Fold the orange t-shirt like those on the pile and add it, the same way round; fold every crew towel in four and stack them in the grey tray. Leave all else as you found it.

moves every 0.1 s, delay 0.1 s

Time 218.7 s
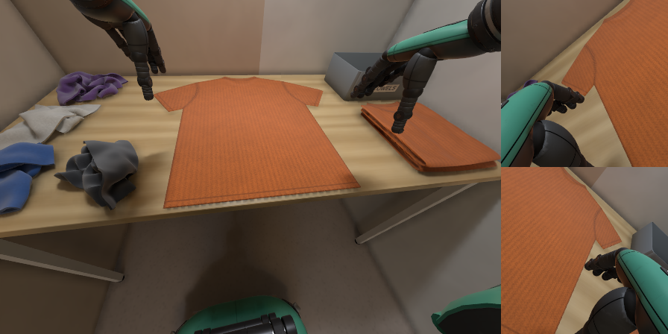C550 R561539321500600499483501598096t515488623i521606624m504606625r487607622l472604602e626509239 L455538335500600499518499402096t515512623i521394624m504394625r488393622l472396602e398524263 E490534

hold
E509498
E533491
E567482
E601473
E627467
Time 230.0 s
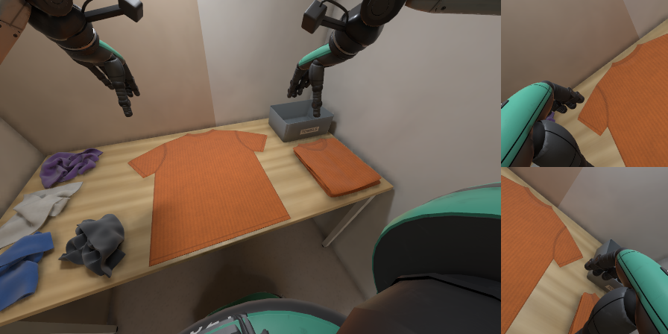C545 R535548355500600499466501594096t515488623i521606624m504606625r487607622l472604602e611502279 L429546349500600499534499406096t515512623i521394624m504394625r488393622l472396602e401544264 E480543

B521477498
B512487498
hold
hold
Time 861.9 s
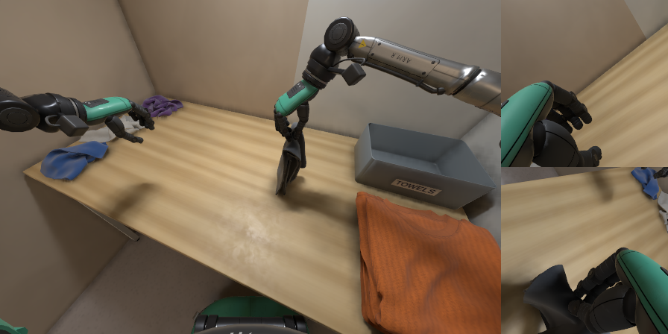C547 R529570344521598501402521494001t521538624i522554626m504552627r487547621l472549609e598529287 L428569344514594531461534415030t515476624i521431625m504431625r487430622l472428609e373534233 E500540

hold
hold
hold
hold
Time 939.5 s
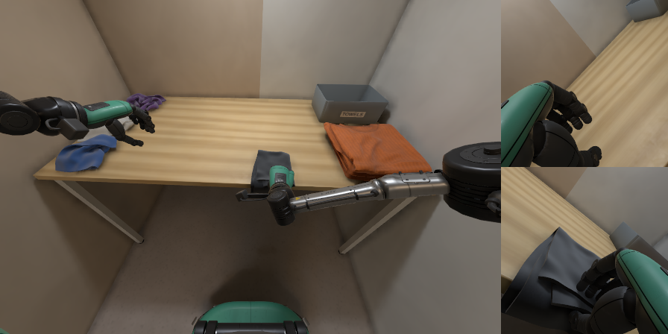C546 R522620345507589546514453587024t515528625i521567626m504566626r488566622l472566609e590549290 L428569344514594531461534415030t515476624i521431625m504431625r487430622l472428609e373534233 E500539

R499502494515500497500t500506500i500494500r500495500l500495500
R499503494516500497500t500506499i500494499m500494499r500494500l500495500
R499503494516500497500t500507499i500493499m500494499r500494500l500495500
R500503495515501498500t500507499m500494499r500494500l500495500e491520496
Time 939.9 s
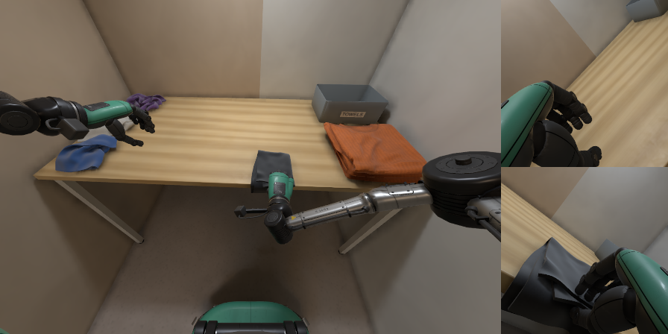C546 R522620343510577563511436576013t515533625i521562626m504561626r488560622l472560609e587555290 L428569344514594531461534415030t515476624i521431625m504431625r487430622l472428609e373534233 E500539

R500502497511500498500i500494500m500494500r500494499l500495500e496519494
R500501498508500499500t500507499i500494499m500494499r500494499l500495500
Rt500502499i500493499m500493499r500494499l500495500
Ri500492499r500495500l500495500
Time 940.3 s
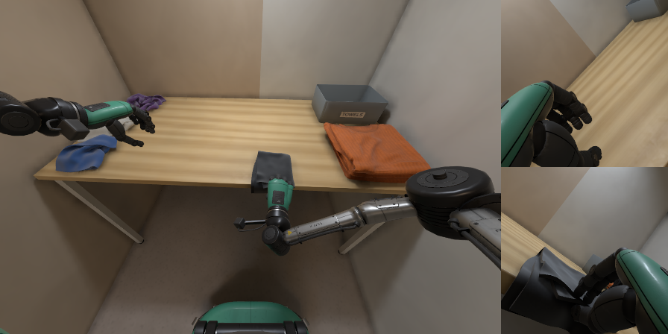C546 R522620342512565575510424564008t515535625i521559626m504558627r488553622l472554609e585561289 L428569344514594531461534415030t515476624i521431625m504431625r487430622l472428609e373534233 E500539

Rt500505499i500496499m500497498r500497500l500499500
Rt502523492i499489495m501493496
Rt505538483i498481491m501489494
Rt507546473i498475487m501485492
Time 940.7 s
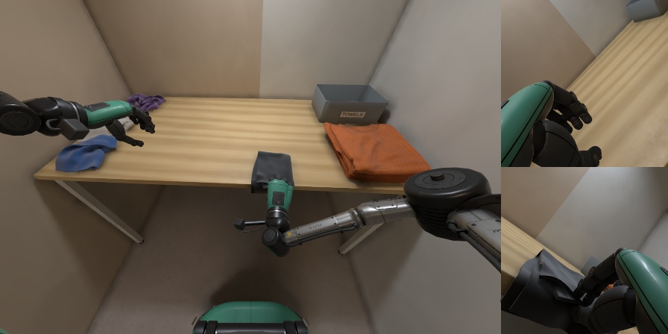C546 R522620342512564576510423563006t515536625i521557626m504556626r487550622l472551609e584562288 L428569344514594531461534415030t515476624i521431625m504431625r487430622l472428609e373534233 E500539

Rr500498499
hold
Rt507540475
hold
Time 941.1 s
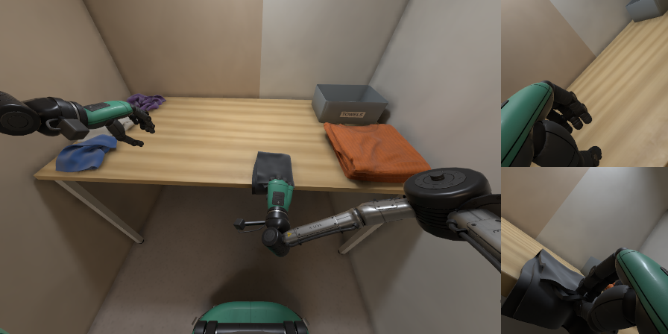C546 R522620342512564576510423563001t514541624i520557626m504557627r487550622l472551609e584562289 L428569344514594531461534415030t515476624i521431625m504431625r487430622l472428609e373534233 E500539

R499500499e503504496
R498498498e504506495
R497497496e503506495
R495496495e502506497
R494497494t507539476
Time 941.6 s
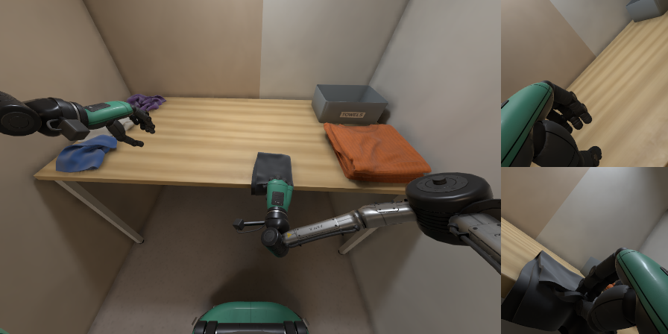C546 R521619341512564576510423563000t514542623i520557626m504556626r487549622l472551609e585563287 L428570344514594531461534415030t515476624i521431625m504431625r487430622l472428609e373534233 E500539

R493500493
R491500493
R491501493
R493501495
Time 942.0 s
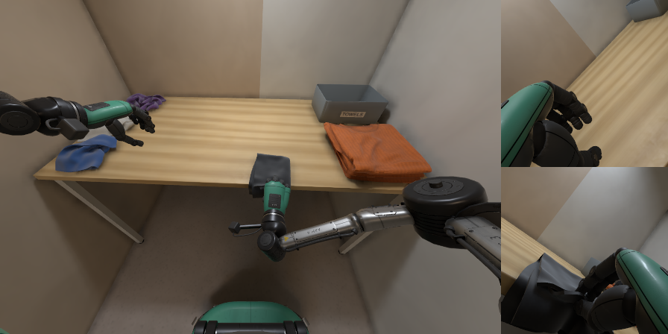C546 R519619339512564576510423564000t514542623i520557626m504556626r487549621l472551609e584565287 L428569344514594531461534415030t515476624i521431625m504431625r487430622l472428609e373534233 E500539

R495501497
R497500498
hold
hold
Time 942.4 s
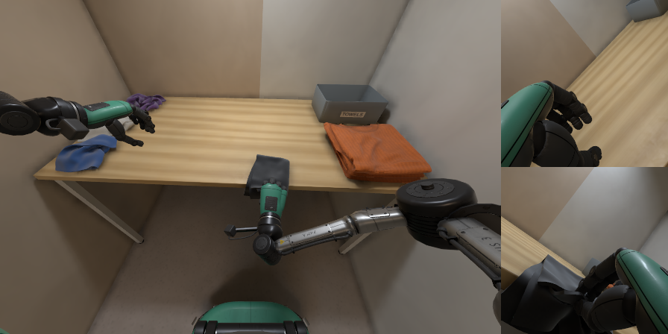C546 R516619337512564576510423564000t515542623i520557626m504556626r487549621l472551609e583567287 L428569344514594531461534415030t515476624i521431625m504431625r487430622l472428609e373534233 E500539

hold
hold
hold
hold
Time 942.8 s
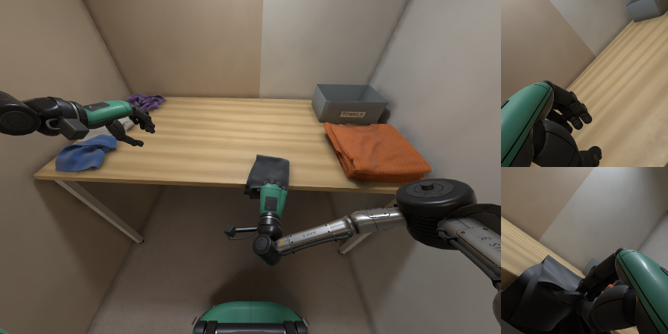C546 R516619337512564576510423564000t515542623i520557626m504556626r487549621l472551609e583567287 L428569344514594531461534415030t515476624i521431625m504431625r487430622l472428609e373534233 E500539

hold
hold
hold
hold
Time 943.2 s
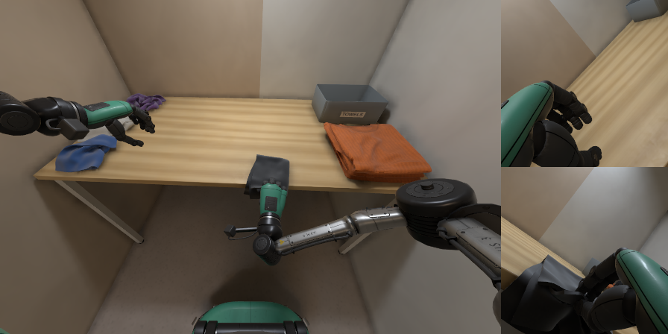C546 R516619337512564576510423564000t515542623i520557626m504556626r487549621l472551609e583567287 L428569344514594531461534415030t515476624i521431625m504431625r487430622l472428609e373534233 E500539

hold
hold
hold
R500499500t506536479i499477489m501488494r500501500l500501500
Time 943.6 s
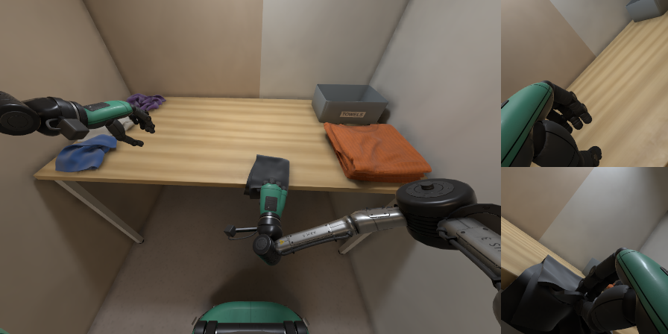C546 R516619337512564576510423564000t515542623i520557626m504556626r487549621l472551609e583567287 L428569344514594531461534415030t515476624i521431625m504431625r487430622l472428609e373534233 E500539

R500498500t503518491i500490495m500497497r500509501l499507501
R500497500t501493500i500506499m500509499r500514501l499516501
R500497500t500483501i500512499m500513499r500515500l500517500
Rt500480502i500512500m500513500r501509499
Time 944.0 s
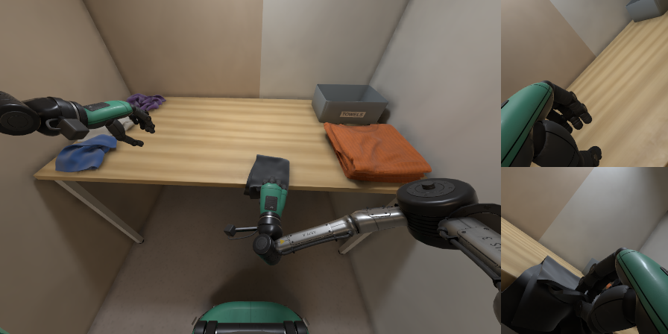C546 R516618337512564576510423564005t515540623i521560625m504560625r487559622l471562610e583566287 L428569344514594531461534415030t515476624i521431625m504431625r487430622l472428609e373534233 E500539

R500498500t500485501m500507500r500508500l501507499
R500498500t500495500i500503500m500502500
R500497500i500499500r500504500
Rt500501500i500499500
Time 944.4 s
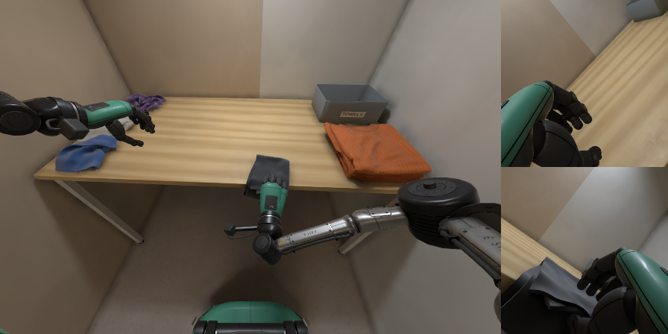C546 R516618337512564576510423564032t515523624i521570625m504570625r487569622l472572609e583566287 L428569344514594531461534415030t515476624i521431625m504431625r487430622l472428609e373534233 E500539

Rt500501500
hold
hold
hold
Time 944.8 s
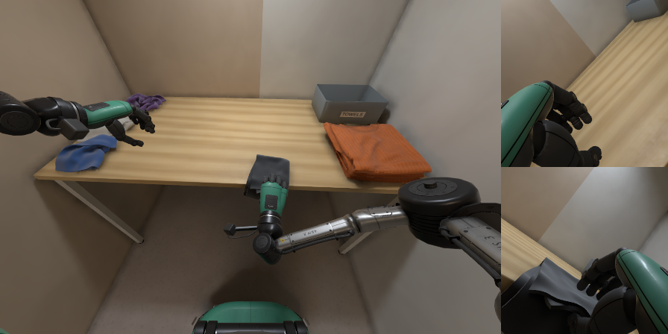C546 R516617337512564576510423564031t515524624i521569625m504570625r488570621l472572609e583566287 L428569344514594531461534415030t515476624i521431625m504431625r487430622l472428609e373534233 E500539

hold
hold
hold
hold
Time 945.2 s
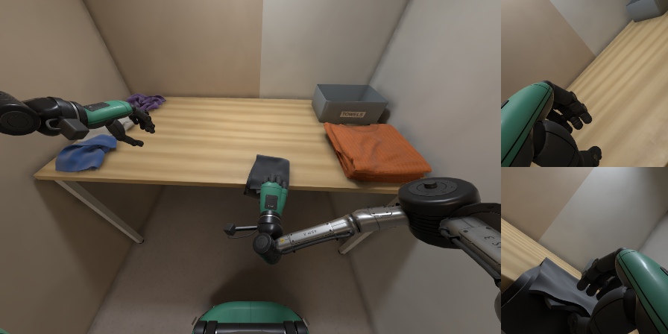C546 R516617337512564576510423564030t515524624i521569625m504570625r488570621l472572609e583566287 L428569344514594531461534415030t515476624i521431625m504431625r487430622l472428609e373534233 E500539

hold
hold
hold
hold
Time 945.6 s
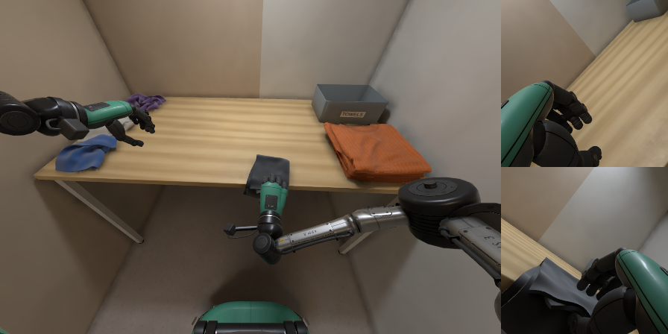C546 R516617337512564576510423564030t515524624i521569625m504570625r488570621l472572609e583566287 L428569344514594531461534415030t515476624i521431625m504431625r487430622l472428609e373534233 E500539

hold
hold
hold
R502499503501500500500
